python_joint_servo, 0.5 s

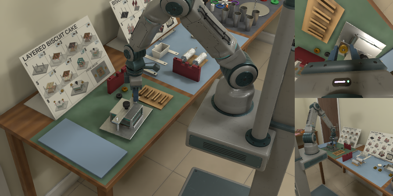R joints -36 35 -32 126 38 29 123, 455 61 885, 0 0 -100, -51 86 0, 37. Torso joints 554. Base. Camera -145 1244 1982, 32 -70 -64, -91 -42 1
arm.servo_j([-0.627, 0.604, -0.560, 2.199, 0.662, 0.509, 2.155])
arm.gripper.move(0.037)
torso.move(0.554)
base.move(0.000, 0.000, 0.000)

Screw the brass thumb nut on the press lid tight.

arm.servo_j([-0.557, 0.572, -0.477, 2.198, 0.551, 0.488, 1.871])
